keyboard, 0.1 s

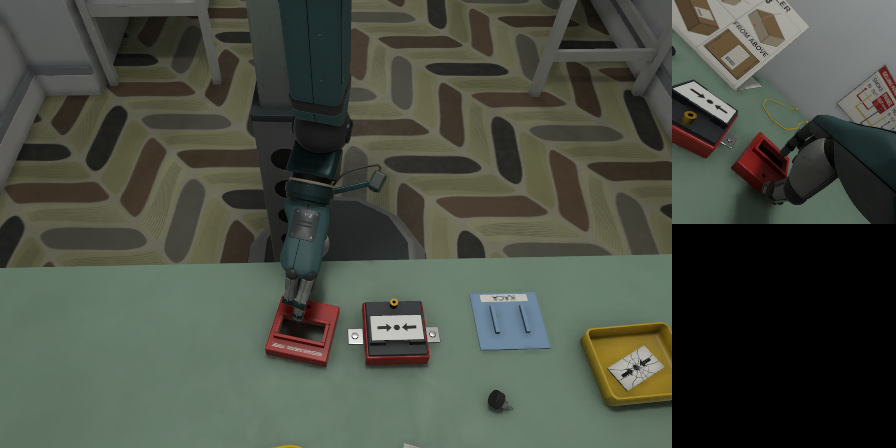R -40 652 359, -8 97 -24, -21 -25 -94, 27, tips 15 17 125, 15 76 126, 7 44 74. Base. Camera 701, 0 80 60, 100 -1 0

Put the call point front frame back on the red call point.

> d2 f7 s1
